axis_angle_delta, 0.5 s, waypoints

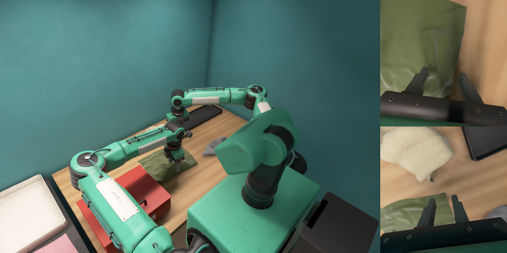R 648 -251 81, 0 0 -100, -26 -96 0, 32. L 499 -98 47, 0 0 -100, -98 21 0, 64. Base. Camera -63 374 841, 56 -56 -61, -69 -72 3

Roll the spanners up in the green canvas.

right position: 0.0 0.0 0.0
left position: 1.9 1.1 3.6; rotation: -0.02 0.01 1.00 17.5; gripper: 5.2
base: 0.0 0.0 0.0
